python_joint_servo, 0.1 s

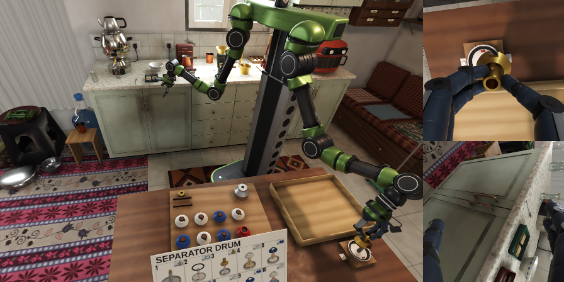R joints 49 11 106 0 -105 0, 445 -647 152, 50 -60 -62, 40 -47 79, 126, tips 0 -75 146, 12 74 147, -12 74 147. L joints 88 34 77 41 -114 75, 167 809 157, 3 21 -98, 88 -47 -7, 14, tips 0 17 145, 12 -15 146, -12 -15 146. Torso joints 597. Base. Camera 904 835 902, -42 -65 -64, -86 51 6
right.servo_j([0.863, 0.189, 1.858, -0.006, -1.839, 0.003])
right.gripper.move(0.126)
right.move_thumb(0.000, -0.075, 0.146)
right.move_index(0.012, 0.074, 0.147)
right.move_middle(-0.012, 0.074, 0.147)
left.servo_j([1.543, 0.594, 1.345, 0.708, -1.987, 1.306])
left.gripper.move(0.014)
left.move_thumb(0.000, 0.017, 0.145)
left.move_index(0.012, -0.015, 0.146)
left.move_middle(-0.012, -0.015, 0.146)
torso.move(0.597)
base.move(0.000, 0.000, 0.000)

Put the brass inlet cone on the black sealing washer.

right.servo_j([0.862, 0.189, 1.857, -0.007, -1.839, 0.004])
left.servo_j([1.569, 0.753, 1.066, 0.712, -1.982, 1.423])
left.gripper.move(0.000)
left.move_thumb(0.000, 0.009, 0.142)
left.move_index(0.012, -0.007, 0.143)
left.move_middle(-0.012, -0.008, 0.143)
